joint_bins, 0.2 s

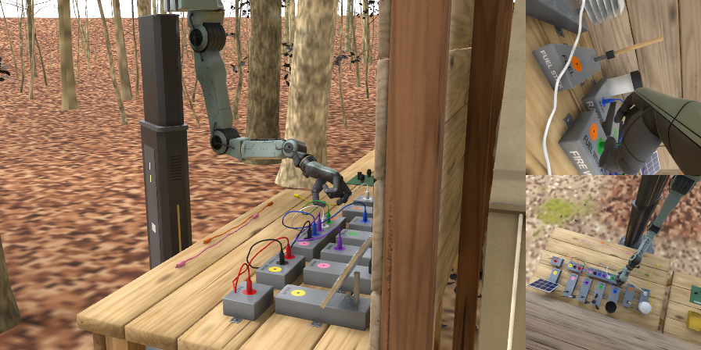R joints 68 6 91 -18 -38 -22, 259 -591 89, -33 -53 -78, 67 -71 21, 20, tips 23 29 129, 23 83 130, 8 53 89, -13 48 82. Torso joints 738. Base. Camera -800 -2104 625, 46 86 -23, 88 -47 -2

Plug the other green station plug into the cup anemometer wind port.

121 126 150 131 105 128 73 127 122 132 127 134 132 128 128 128 128 128 128 128 128 128 128
